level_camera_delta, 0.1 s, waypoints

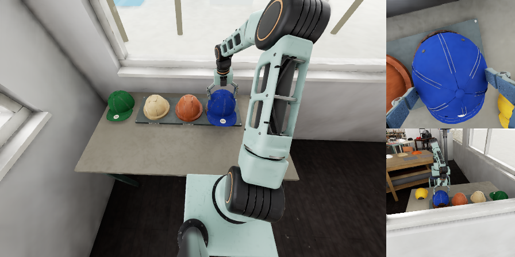R 180 577 590, 15 99 -1, 99 -15 -5, 134. Base. Camera 730, 0 85 53, 100 0 0

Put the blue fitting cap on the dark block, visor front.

R500520500501499500476 B500499500
